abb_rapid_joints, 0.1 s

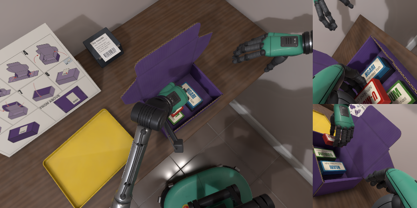R joints 35 23 1 92 66 -87 -48, 558 -206 923, 14 23 -96, 49 83 26, 96, tips 15 -13 123, 21 106 124, 4 107 126, -12 107 122, -28 102 104. L joints 43 30 -37 100 56 -72 -39, 539 81 869, 24 8 -97, -29 96 0, 42, tips 15 -17 124, 21 -74 125, 4 -74 125, -13 -74 121, -28 -71 109. Torso joints 247. Base. Camera 375 174 1449, 30 -7 -95, -34 -94 -3
T_ROB_R: MoveAbsJ [34.7,23.0,0.5,92.4,65.9,-87.2,-48.0], vmax, fine, tool0;
T_ROB_R: g_MoveTo 96.0;
T_ROB_R: Set_thumb [14.9,-12.5,122.9];
T_ROB_R: Set_index [20.8,106.3,123.8];
T_ROB_R: Set_middle [3.8,106.8,125.6];
T_ROB_R: Set_ring [-12.2,107.3,121.7];
T_ROB_R: Set_little [-27.7,101.5,103.8];
T_ROB_L: MoveAbsJ [43.0,30.2,-36.8,99.7,56.3,-72.0,-38.7], vmax, fine, tool0;
T_ROB_L: g_MoveTo 42.0;
T_ROB_L: Set_thumb [15.1,-17.3,124.3];
T_ROB_L: Set_index [21.0,-74.3,125.4];
T_ROB_L: Set_middle [4.3,-74.4,125.0];
T_ROB_L: Set_ring [-12.6,-73.6,121.3];
T_ROB_L: Set_little [-27.9,-70.5,109.1];
Set_torso [247.4];
Set_base [0.0,0.0,0.0];

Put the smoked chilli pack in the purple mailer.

T_ROB_R: Set_thumb [15.2,-12.1,123.1];
T_ROB_R: Set_index [21.2,106.8,123.7];
T_ROB_R: Set_middle [4.0,107.5,125.4];
T_ROB_R: Set_little [-28.3,103.8,102.5];
T_ROB_L: MoveAbsJ [41.3,29.9,-37.5,98.2,55.4,-69.4,-40.0], vmax, fine, tool0;
T_ROB_L: g_MoveTo 27.2;
T_ROB_L: Set_thumb [15.6,-41.5,119.2];
T_ROB_L: Set_index [20.5,-59.3,122.3];
T_ROB_L: Set_middle [3.7,-68.1,123.0];
T_ROB_L: Set_ring [-12.5,-70.4,120.6];
T_ROB_L: Set_little [-27.9,-70.4,109.1];
Set_base [0.1,0.0,0.0];
